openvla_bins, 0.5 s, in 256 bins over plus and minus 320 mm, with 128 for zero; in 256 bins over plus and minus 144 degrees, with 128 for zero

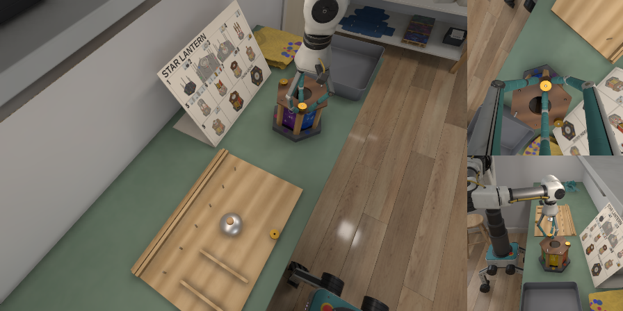R 202 -145 720, 9 53 85, -89 -34 30, 32, tips 0 -22 199, 19 11 200, -19 11 199. Base. Camera 706, -8 -52 -85

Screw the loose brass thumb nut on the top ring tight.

128 128 128 128 128 129 30 128 130 128 126 127 128 130 127 128 128 128 128
